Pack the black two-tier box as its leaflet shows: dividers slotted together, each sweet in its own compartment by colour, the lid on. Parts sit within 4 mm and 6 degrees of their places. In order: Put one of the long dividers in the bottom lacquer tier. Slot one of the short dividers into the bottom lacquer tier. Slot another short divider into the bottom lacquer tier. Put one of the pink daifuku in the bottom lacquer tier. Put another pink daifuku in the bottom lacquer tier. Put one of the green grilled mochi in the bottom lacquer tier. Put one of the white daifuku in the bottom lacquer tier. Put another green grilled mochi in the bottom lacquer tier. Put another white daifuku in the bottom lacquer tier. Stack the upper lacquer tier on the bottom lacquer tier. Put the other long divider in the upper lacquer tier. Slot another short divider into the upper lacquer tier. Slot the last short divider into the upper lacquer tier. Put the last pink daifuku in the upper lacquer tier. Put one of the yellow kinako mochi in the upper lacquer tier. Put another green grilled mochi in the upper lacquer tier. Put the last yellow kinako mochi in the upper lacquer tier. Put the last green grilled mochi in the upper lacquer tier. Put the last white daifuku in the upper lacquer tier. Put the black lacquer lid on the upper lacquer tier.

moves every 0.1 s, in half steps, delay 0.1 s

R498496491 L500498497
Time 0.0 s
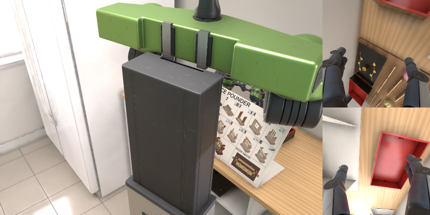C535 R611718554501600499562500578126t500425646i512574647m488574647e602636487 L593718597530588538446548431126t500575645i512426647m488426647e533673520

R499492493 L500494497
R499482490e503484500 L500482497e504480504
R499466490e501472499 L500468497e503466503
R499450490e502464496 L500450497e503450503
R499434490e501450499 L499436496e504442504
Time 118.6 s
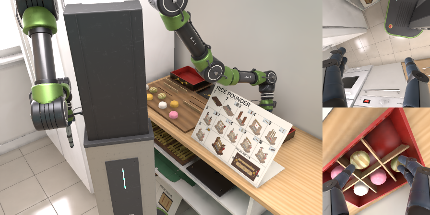C535 R627738561500600507495493600096t500443645i512556647m488556647e551651544 L393719523494597524521525405126t500575645i512426647m488426647e411640444

hold
R496498501
R497494500
R499488499
R499480499
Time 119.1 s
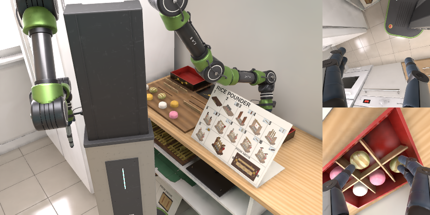C535 R627738561500600507495493600096t500443645i512556647m488556647e551651544 L393719523494597524521525405126t500575645i512426647m488426647e411640444

R497472500
R497466500
R499464501
R499472501
hold
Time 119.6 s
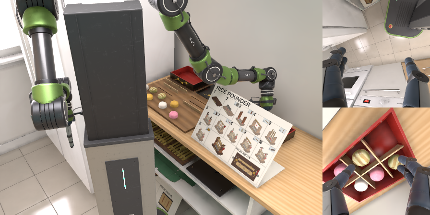C535 R627733561500600507495493600096t500443645i512556647m488556647e549652543 L393719523494597524521525405126t500575645i512426647m488426647e411640444

hold
R499496499
hold
hold
R499488499t500505500i500497500m500497500
R497476500500498500500t500512500i500489500m500489500
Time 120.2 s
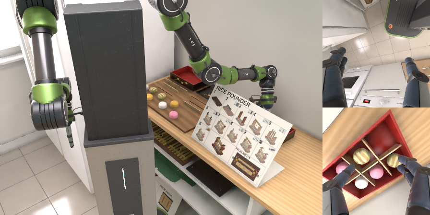C535 R627731561500600507495493600095t500444645i512556647m488556647e548653543 L393719523494597524521525405126t500575645i512426647m488426647e411640444

R494456500504494499500t500512500i500489500
R487440504510488499500t500512500i500489500m500489500
R471426513514474498500t500511500i500489500m500489500
R450418529516462497500t500505500i500490500m500490500
R425424557509452498500t500505500i500495500m500495500
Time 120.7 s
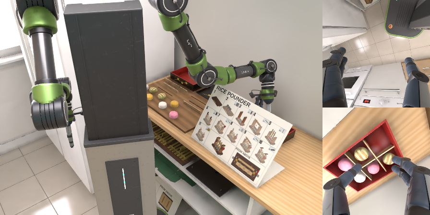C535 R624721563500599512487488598064t500460645i512541647m488541647e544655541 L393719523494597524521525405126t500575645i512426647m488426647e411640444

R402434586501446499500t500501500i500499500m500499500
R389452607496444501500t500506499i500498499m500498499
R381470619493444501500t500501500i500499500m500499500
R378496619493446501500t500504500i500497500m500497500
R378520616494446500500t500499500i500499500m500499500
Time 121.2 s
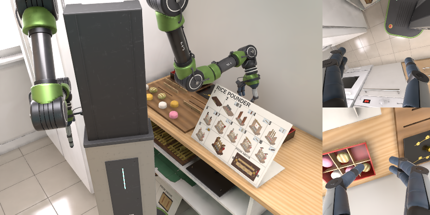C535 R603711583496599511449489585055t500464645i512536647m488536647e527661541 L393719523494597524521525405126t500575645i512426647m488426647e411640444

R383550603497448500500t500499500
R394570588497450500500
R412578567500458500500
R434568549501468501500
R459546529501480501500
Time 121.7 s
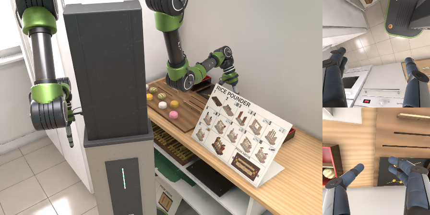C535 R583723600494600507425491566055t500464645i512535646m488535647e519662541 L393719523494597524521525405126t500575645i512426647m488426647e411640444

R478526515
hold
hold
hold
hold
B501501499
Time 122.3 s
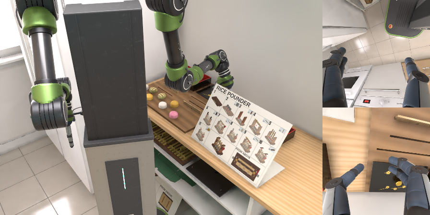C535 R580726602493600507422490562055t500463645i512535646m488535647e518662541 L393719523494597524521525405126t500575645i512426647m488426647e411640444

R499498499 B508505495
B520514487
B533522479
B539525475
B537524476
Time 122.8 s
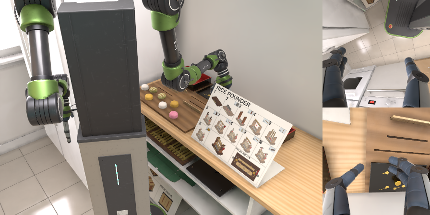C535 R578726604493599508425490566055t500463645i512535646m488535647e513663546 L387719533495597525517525405126t500575645i512426647m488426647e403640453

B529519482
B515511490
hold
hold
hold
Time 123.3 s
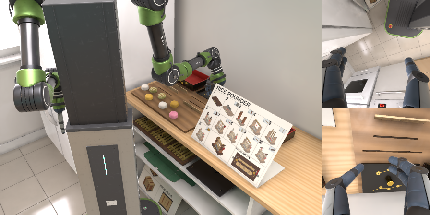C535 R573726608494600507428490569055t500463645i512535646m488535647e506663553 L380719546497597525512525404126t500575645i512426647m488426647e390639466

hold
hold
hold
hold
hold
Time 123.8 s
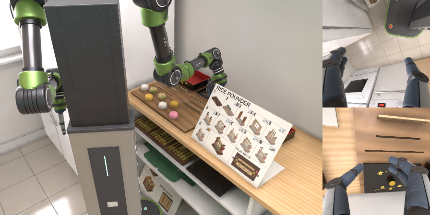C535 R573726609494600507428491569055t500463645i512535646m488535647e506662553 L379720547497597524513525404126t500575645i512426647m488426647e391640467

hold
hold
hold
hold
hold
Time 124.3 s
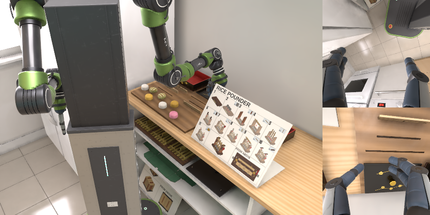C535 R574726608493600507428490569055t500463645i512535646m488535647e506662553 L380719546497597525513525404126t500575645i512426647m488426647e390640466

R484498501500494500500
R469498501499486499500
R448500502499474499500
R428498504500464497500
R405498505500452497500
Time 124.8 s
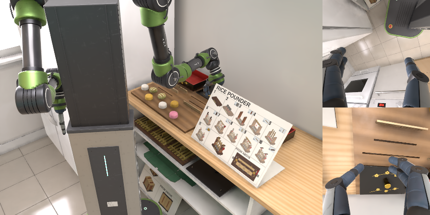C535 R567726608493600506421491561055t500463645i512535646m488535647e502664550 L380719546497597525513525404126t500575645i512426647m488426647e390640466

R383498509499442496500
R364500508499432496500
R351500508499424496500
R342500508499420496500
R340500508499418496500
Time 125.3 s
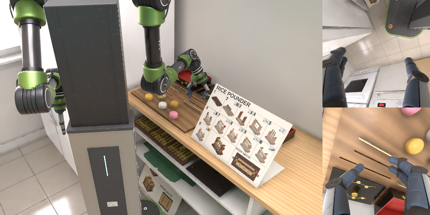C535 R541726610495600502402495519055t500463645i512535646m488535647e490665535 L380719546497597524513525404126t500575645i512426647m488426647e390640467

R340502508500416497500
R342506508500418497500
R355510507503422497500
R371516507503428497500
R394522505501438499500
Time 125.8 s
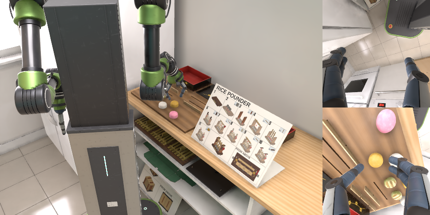C535 R514727612498600500405498470055t500463645i512535646m488535647e490663522 L380719546497597525513525404126t500575645i512426647m488426647e390640467

R415526504501448499500
R439526504501460499500
R457522504500472500500
R474514502500482500500
hold
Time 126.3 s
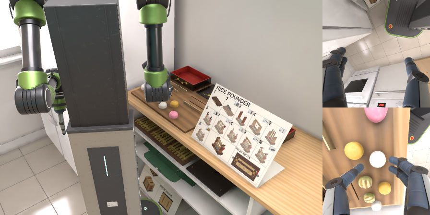C535 R499732612500600500419500442055t500463645i512535646m488535647e494662518 L380719546497597525513525404126t500575645i512426647m488426647e390640466

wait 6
R501500501
hold
hold
hold
R501516499
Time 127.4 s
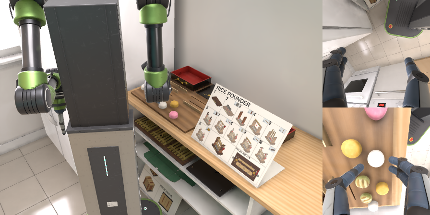C535 R498732613500600500420500440055t500463645i512535646m488535647e494662518 L380719546497597525513525404126t500575645i512426647m488426647e390640466

R504530496
R504538496
R503536497
R501526499
hold
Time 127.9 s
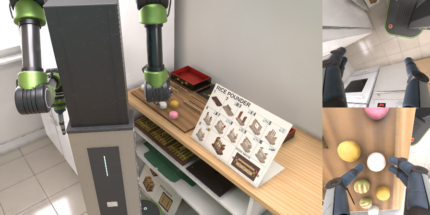C535 R499737612500600500420500440055t500463645i512535646m488535647e494663519 L380719546497597525513525404126t500575645i512426647m488426647e390640466

hold
Rt500504500i500496500m500496500
Rt500505500i500495500m500495500
Rm500495500
Rt500505500i500495500m500495500
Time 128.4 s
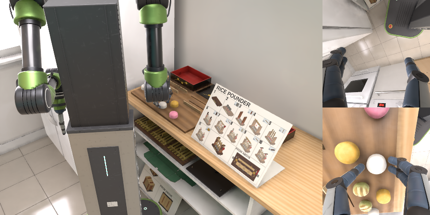C535 R499739612500600500420500440048t500467645i512532646m488532647e494663519 L380719546497597525513525404126t500575645i512426647m488426647e390640466

Rt500505500i500495500m500495500
Ri500495500m500495500
Rt500505500i500495500m500495500
Rt500500501i500495500m500499500
Rt500499500i500499500
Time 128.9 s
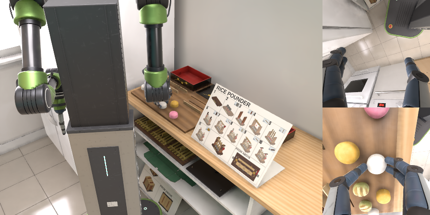C535 R499739612500600500420500440038t500471646i512526647m488527647e494663519 L380719546497597525513525404126t500575645i512426647m488426647e390640466

Rt500503499i500498499m500497499
Rt500507498i500497499m500495499
Rt500506498i500498499m500496499
Rt500505499
Ri500497499
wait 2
R500490500m500496499
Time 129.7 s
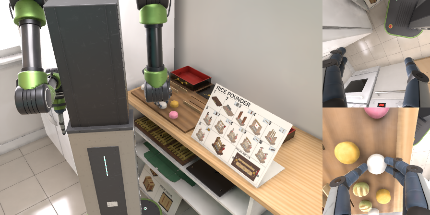C535 R499739612500600500420500440036t500473645i512526646m488527647e494663519 L380719546497597525513525404126t500575645i512426647m488426647e390640466

R501478501500502500500t500505499
R507456499500506500500
R517440498500512500500m500495499
R541430492499526501500
R567428488497540503500i500496499
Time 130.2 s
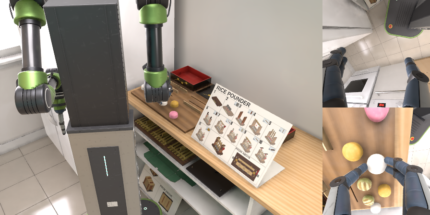C535 R501731612500600500416500445036t500473645i512526646m488527647e494662518 L380719546497597525513525404126t500575645i512426647m488426647e390640466

R596432480497558503500
R619440476496572501500t500506499
R640450470494584500500
R657460468493590501500
R667472467492592500500m500494499
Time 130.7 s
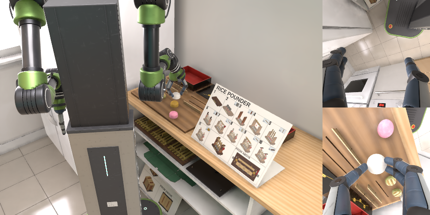C535 R525719607497600498401497490036t500473645i512525646m488527647e488663523 L380719546497597525513525404126t500575645i512426647m488426647e390640466

R672482466492590500500
R673490464490588501500
R674494463490588501500
R676498462490588501500
R676498459490590501500
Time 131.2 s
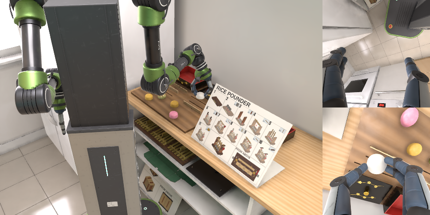C535 R555717601493600496410496543036t500473645i512525646m488526647e492665539 L380719546497597525513525404126t500575645i512426647m488426647e391640467

R675500455490590501500
R674500450490592501500
R670504443492596500500
R663506433493598498500
R648516419495600494500
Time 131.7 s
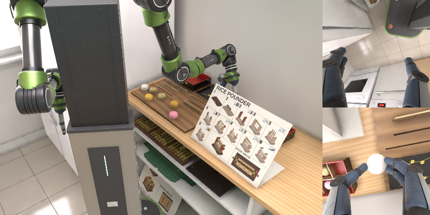C535 R589719593489599496453498588036t500473645i512525646m488526647e515660557 L380719546497597525513525404126t500575645i512426647m488426647e391640466

R629524407495600491500
R599530404496596487500
R571530406496586487500
R545526416498574486500
R527520429499560487500
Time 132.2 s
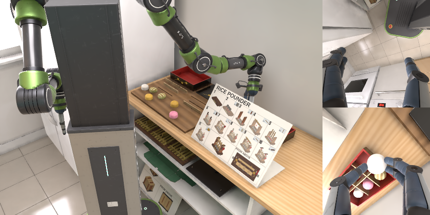C535 R612725574494600500520501598036t500473645i512525646m488526647e542648559 L380719546497597525513525404126t500575645i512426647m488426647e391640467

R513514445499546490500
R506508459499534493500
R503504476499520496500
hold
hold
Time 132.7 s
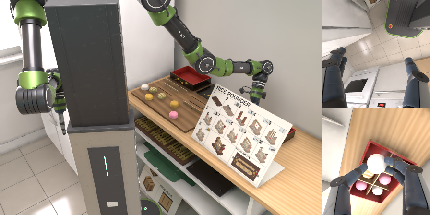C535 R615727566499600500542500591036t500473645i512525646m488526647e544647556 L380719546497597525513525404126t500575645i512426647m488426647e391640467

hold
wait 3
R496496498
hold
hold
hold
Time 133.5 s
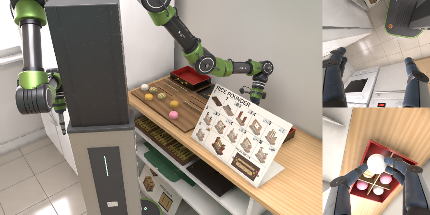C535 R614727566499600500542500591036t500473645i512525646m488526647e544647556 L380719546497597525513525404126t500575645i512426647m488426647e391640467

R497498500
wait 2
R497502500 L497504500
R497510500e500512500 L497512500e497512500
R499518499e500520500 L497520500e497520500
R499516499e500522500 L499520499e499522499
hold
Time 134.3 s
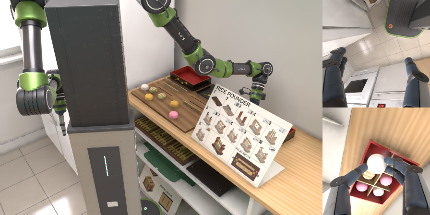C535 R614729566499600500542500591036t500473645i512525646m488526647e544650555 L380722546497597525513525404126t500575645i512426647m488426647e391642467

hold
R497500500
L497500500
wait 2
R500514503500502497500
R503530506
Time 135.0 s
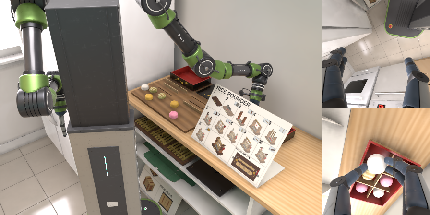C535 R614730566499600500543500591036t500473645i512525646m488526647e544650556 L380722546497597525513525404126t500575645i512426647m488426647e391643466

R503542506
R501542504t500505499i500497500m500496499
R499530501t500502500i500499500m500499500
Rt500499500i500501500m500501500
Rt500498500i500502500m500502500
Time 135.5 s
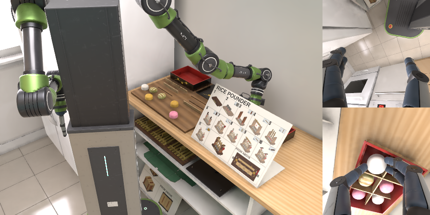C535 R615738567500600500543500590037t500472646i512526646m488527647e547647557 L380722546497597525513525404126t500575645i512426647m488426647e391643467

Rt500498500m500502500
hold
Ri500501500
Rt500499500
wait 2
R497496500t500498500 L497498500
R497488500e500486500 L497488500e500488500
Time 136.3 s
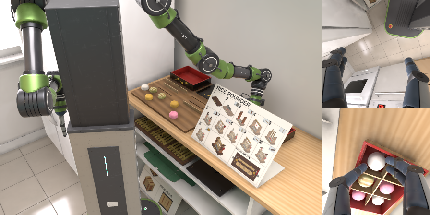C535 R615738567500600500543500590041t500471645i512528646m488529647e547647557 L380722546497597525513525404126t500575645i512426647m488426647e391643467

R497480500e500478500 L497480500e499478499
R499478499e503476500 L499480499e497478500
Ri500501500e503484500
R499492499t500501500
hold
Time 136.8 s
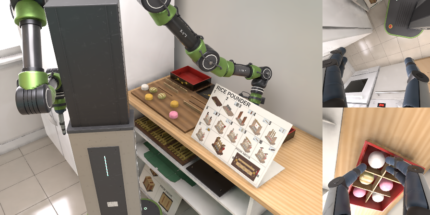C535 R615735567500600500543500590042t500469645i512529647m488529647e548644557 L380719546497597525513525404126t500575645i512426647m488426647e390640466

L497500500
R497498500
hold
hold
R497488500t500508500i500495500m500495500
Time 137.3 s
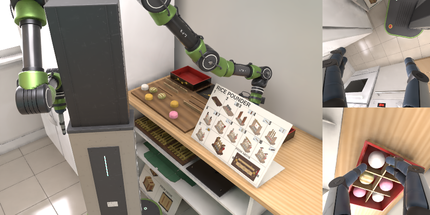C535 R615735567500600500543500590042t500470645i512529647m488529647e547644557 L380719546497597525513525404126t500575645i512426647m488426647e391640467

R499476501t500510500
R499460511503496500500t500505500i500495500m500494500
R499452528506490500500t500504500i500495500m500494500
R494458565511476501500i500495500m500495500
R487472601517464501500t500501500i500499500m500499500
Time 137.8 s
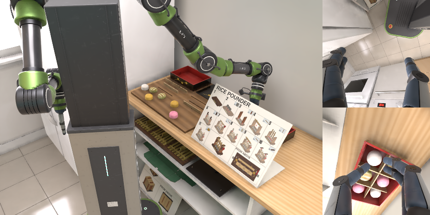C535 R615728571500600503539497592026t500479645i512522646m488521647e544647557 L380719546497597525513525404126t500575645i512426647m488426647e391640467

R471484632523456501500t500504499i500498499m500497499
R456490648525454501500t500501500i500498500m500498500
R438490651527454500500t500503499m500497499
R423488651528454501500t500505498i500496499m500495498
R412488644528454501500t500499500i500499500m500500501
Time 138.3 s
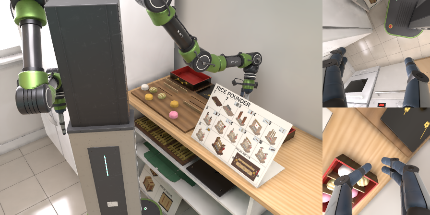C535 R608726596497599516512484598020t500481645i512519646m488518646e539648563 L380719546497597525513525404126t500575645i512426647m488426647e390640467

R407486641528454501500m500501501
R401490638528454504500i500501501
R401492638528454504500t500498501m500501500
R401498638528454504500
R401500638530454503500
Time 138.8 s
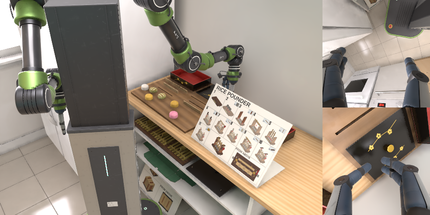C535 R589724625487594532482466592022t500480645i512519647m488519647e529652568 L380719546497597525513525404126t500575645i512426647m488426647e390640466

R400504637529454506500
R400506634529456506500
R406508629527458506500
R412508618524462505500
R427508596520468504500
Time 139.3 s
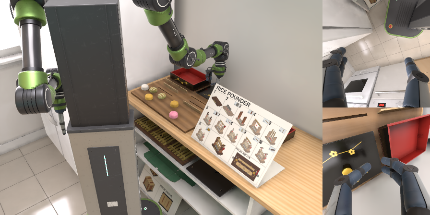C535 R568726654471586543456448573022t500480645i512519647m488519647e524650578 L380719546497597525513525404126t500575645i512426647m488426647e390640466

R446506571517476504500
R465504542
hold
hold
R497498500500498500500
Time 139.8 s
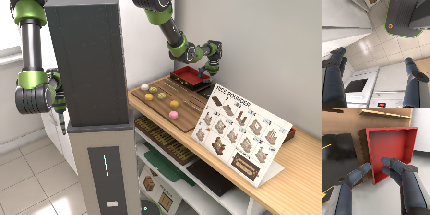C535 R561727664465582545449443564022t500480645i512519647m488519647e523648582 L380719546497597524513525404126t500575645i512426647m488426647e390640466

hold
hold
hold
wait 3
R499496496
hold
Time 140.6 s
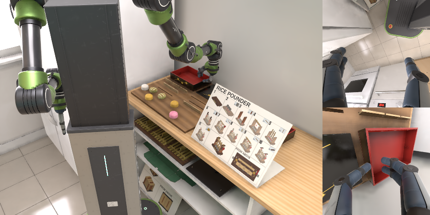C535 R561727664465582545449443564022t500480645i512519647m488519647e524647583 L380719546497597524513525404126t500575645i512426647m488426647e390640466

hold
hold
R500516497
R500534497500502500500
R500546497
R500544497
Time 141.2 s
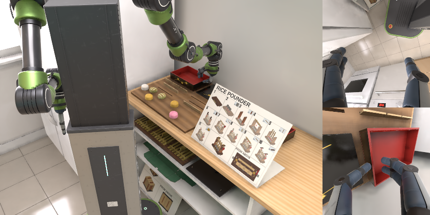C535 R561730664465582545449443564022t500480645i512519647m488519647e525646584 L380719546497597525513525404126t500575645i512426647m488426647e390640466

R499532499
hold
hold
R497500497t500504500i500496500m500496500
Rt500505500i500495500m500495500
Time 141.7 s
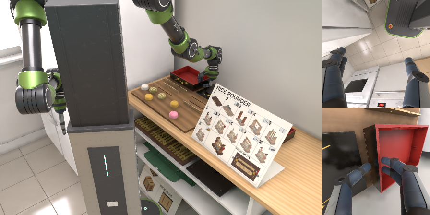C535 R561735664465582545450443565022t500480645i512519647m488519647e526644586 L380719546497597524513525404126t500575645i512426647m488426647e390640466

Rt500505500i500495500m500495500
Rt500505500i500495500m500495500
Rt500505500i500495500m500495500
Rt500505500i500495500m500495500
Rt500505500i500494500m500495500
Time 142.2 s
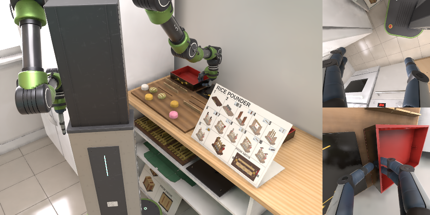C535 R561735664465582545450443565009t500487645i512513647m488512647e526645586 L380719546497597524513525404126t500575645i512426647m488426647e390640466

Rt500501499i500499499m500499499
Rt500509495i500492496m500492496
Rt500518490i500485493m500485493
Rt500524486i500480490m500481490
Rt500521489m500481491
hold
Rt500519490
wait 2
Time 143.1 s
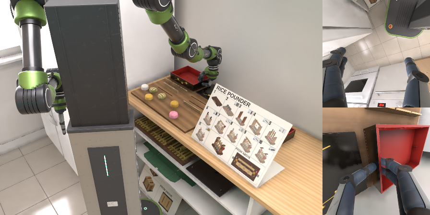C535 R561736664465582545449443565000t500492643i512509646m488509646e526644586 L380719546497597524513525404126t500575645i512426647m488426647e390640466

R499476499
R499458499
R499440496
R499436496
R499446496t500518491i500480489m500480489
hold
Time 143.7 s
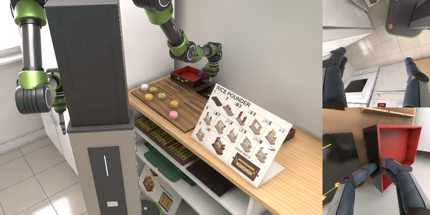C535 R562729664466583545449444565001t500492643i512511647m488511647e524647583 L380719546497597524512525404126t500575645i512426647m488426647e390640466

hold
hold
hold
R497494497504500502500
R497494497
